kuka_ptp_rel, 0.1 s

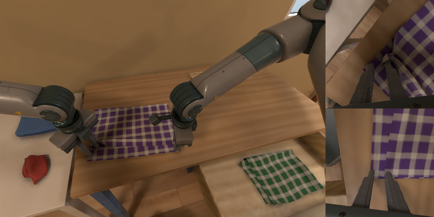R joints 107 25 -118 135 -101 66 22, 436 -91 867, 12 2 -99, 99 -3 12, 24. L joints 107 48 -120 137 -100 71 146, 443 228 866, 8 1 -100, 84 -54 6, 24. Torso joints 652. Base. Head -6 46. Camera 136 -7 1379, 69 -7 -72, -10 -100 0

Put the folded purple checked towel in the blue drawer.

R: PTP_REL {A1 0.08, A2 0.15, A3 0.18, A4 0.09, A5 0.66, A6 -0.07, A7 -0.26}
L: PTP_REL {A1 0.23, A2 0.43, A3 0.03, A4 0.31, A5 0.61, A6 0.21, A7 -0.49}
